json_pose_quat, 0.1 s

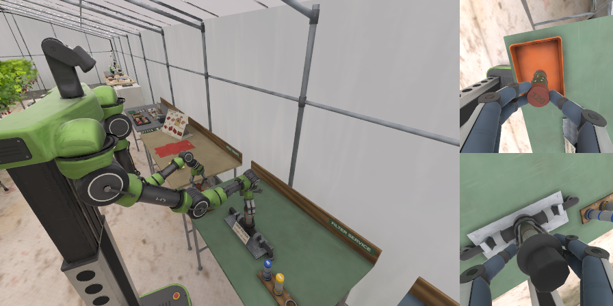R 656 3 179, -5 -26 -96, -13 -96 27, 53, tips 0 -37 144, 12 33 146, -12 32 146. L 447 361 177, -8 0 -100, 99 -6 -8, 25, tips 0 26 144, 12 -16 146, -12 -17 146. Base. Camera 250 -787 1051, 31 82 -49, 93 -37 -3
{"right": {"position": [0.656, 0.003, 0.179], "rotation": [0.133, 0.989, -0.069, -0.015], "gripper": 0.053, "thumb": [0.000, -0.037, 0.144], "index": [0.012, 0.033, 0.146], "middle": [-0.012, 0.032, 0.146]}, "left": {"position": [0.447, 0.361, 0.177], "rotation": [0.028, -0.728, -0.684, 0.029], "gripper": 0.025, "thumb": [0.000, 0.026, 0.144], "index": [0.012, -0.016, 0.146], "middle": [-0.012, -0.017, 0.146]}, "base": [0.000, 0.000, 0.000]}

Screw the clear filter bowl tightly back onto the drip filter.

{"right": {"rotation": [0.134, 0.990, -0.048, -0.006], "gripper": 0.055, "thumb": [0.000, -0.039, 0.144], "index": [0.012, 0.035, 0.146], "middle": [-0.012, 0.034, 0.146]}, "left": {"position": [0.446, 0.362, 0.176], "gripper": 0.011, "thumb": [0.000, -0.008, 0.129], "index": [0.012, 0.015, 0.128], "middle": [-0.012, 0.012, 0.132]}}
